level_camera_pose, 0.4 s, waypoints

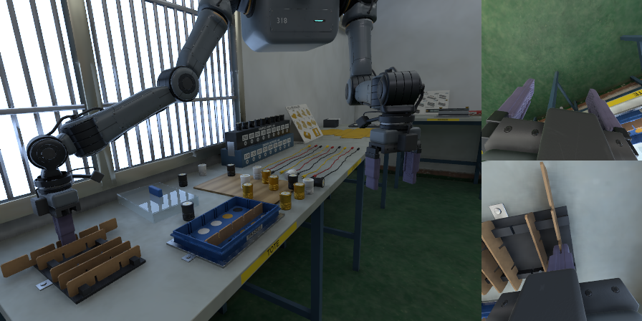R -425 299 557, 0 100 0, -82 0 58, 2. L 341 211 590, 0 100 0, -97 0 -25, 94. Base. Camera 332, -1 24 97, 100 6 0
R394575389500600500418500558002 L585553398500600500403500475094 B500500500

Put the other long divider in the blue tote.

R397561390500600500418500558000 L585553397
